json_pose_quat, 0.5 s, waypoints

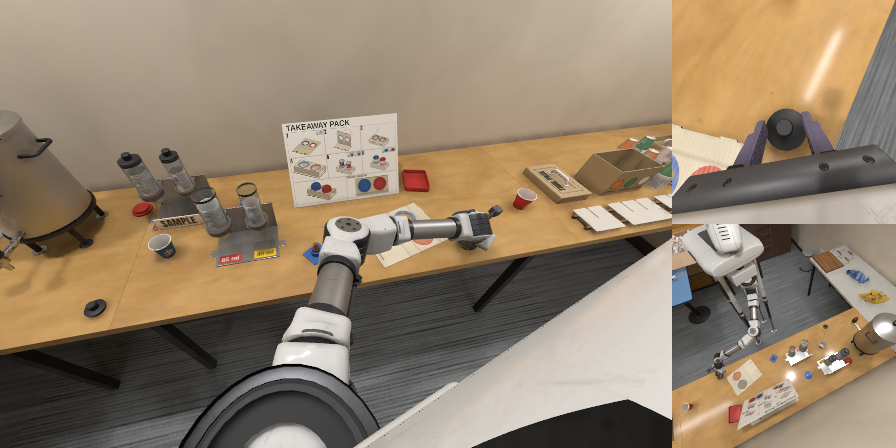R 525 -675 32, 24 -57 -79, -92 -38 0, 48. Base. Camera 240 -35 703, 60 -30 -74, -45 -89 0
{"arm": {"position": [0.525, -0.675, 0.032], "rotation": [0.182, 0.786, -0.525, 0.272], "gripper": 0.048}, "base": [0.000, 0.000, 0.000]}

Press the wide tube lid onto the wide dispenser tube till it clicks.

{"arm": {"rotation": [0.178, 0.784, -0.529, 0.273], "gripper": 0.011}, "base": [0.000, -0.001, 0.000]}
